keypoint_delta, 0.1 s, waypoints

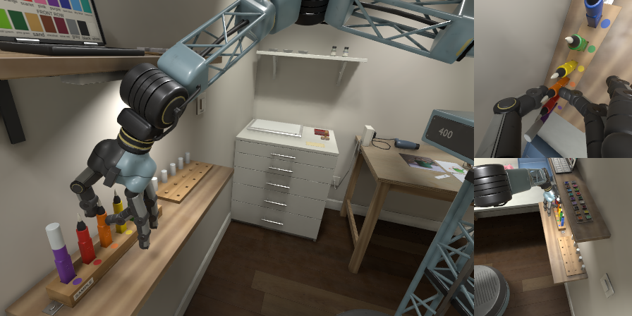R -257 326 411, -46 89 1, 89 46 2, 17, tips 0 -20 175, 30 105 172, 0 20 177, -30 105 172. Base. Camera 443, 3 41 91, 100 -7 0

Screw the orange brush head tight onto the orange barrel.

R497500484518507535491493524t500518492i500493503m500470486r500493504 B500500500
